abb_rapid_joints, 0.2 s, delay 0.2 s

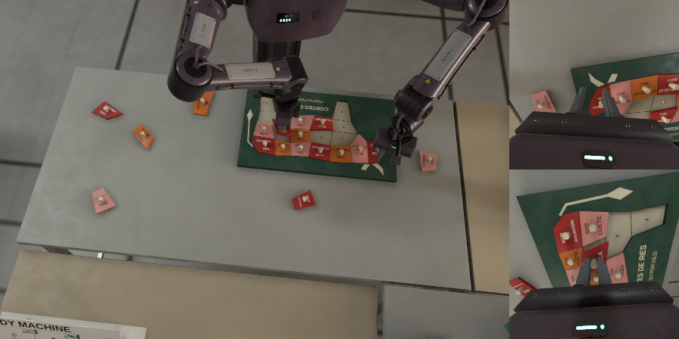R joints 92 22 -113 125 -70 -11 118, 297 -57 69, 0 0 -100, -95 30 0, 12. L joints 106 43 -127 103 -62 6 -62, 470 231 84, 0 -1 -100, -48 -88 1, 30. Torso joints 750. Base. Camera 1060 -284 1345, -44 8 -90, 16 99 1
T_ROB_R: MoveAbsJ [91.6,21.9,-113.2,124.7,-70.4,-11.5,117.9], vmax, fine, tool0;
T_ROB_R: g_MoveTo 12.1;
T_ROB_L: MoveAbsJ [105.9,43.3,-127.3,102.5,-61.5,5.8,-62.0], vmax, fine, tool0;
T_ROB_L: g_MoveTo 30.4;
Set_torso [749.9];
Set_base [0.0,0.0,0.0];

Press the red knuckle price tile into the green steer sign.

T_ROB_R: MoveAbsJ [92.0,22.1,-112.6,125.3,-70.6,-11.2,118.5], vmax, fine, tool0;
T_ROB_R: g_MoveTo 0.5;
T_ROB_L: MoveAbsJ [106.3,43.8,-126.8,102.8,-62.4,5.9,-62.1], vmax, fine, tool0;
Set_torso [743.3];
